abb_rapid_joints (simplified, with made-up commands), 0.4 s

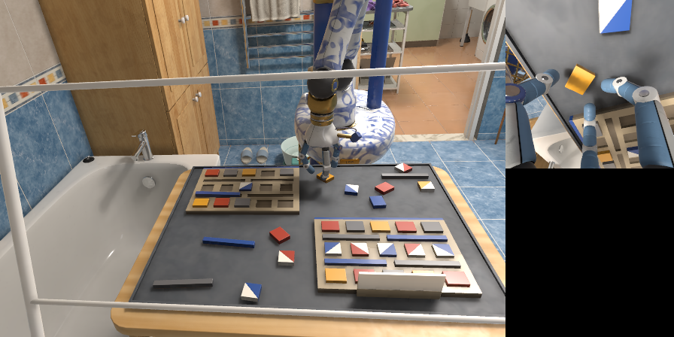R joints -35 17 -50 137 24 34 13, 357 -58 47, 0 0 -100, 68 -73 0, 53, tips 0 -52 147, 23 13 147, -22 13 146. Torso joints 472. Base. Camera 1232 -104 593, -84 -14 -52, -12 99 -8
MoveAbsJ [-34.7,16.8,-50.0,137.2,23.7,34.0,12.9], v10, fine, tool0;
g_MoveTo 53.4;
Set_thumb [0.0,-52.3,146.7];
Set_index [22.5,13.0,146.5];
Set_middle [-22.3,12.9,146.3];
Set_torso [471.9];
Set_base [0.0,0.0,0.0];

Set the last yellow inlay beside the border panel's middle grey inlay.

MoveAbsJ [-30.7,20.0,-45.8,138.1,28.9,30.9,8.4], v50, fine, tool0;
g_MoveTo 32.2;
Set_thumb [0.0,-33.1,146.8];
Set_index [15.8,9.0,146.6];
Set_middle [-16.0,9.4,146.4];
Set_base [0.0,0.1,0.0];
